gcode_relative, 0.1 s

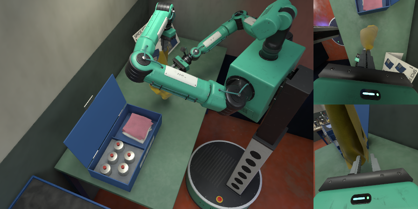R 544 67 1043, 24 93 -28, 97 -25 0, 28. L 529 134 1286, -7 6 -100, 100 1 -7, 2. Base. Camera -140 946 2135, 42 -46 -78, -75 -66 -1

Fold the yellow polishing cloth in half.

T1 G91 G1 X0.8 Y4.6 Z-1.4
T2 G91 G1 X0.0 Y0.0 Z0.0 A0.0 B0.0 C0.0 S0.0
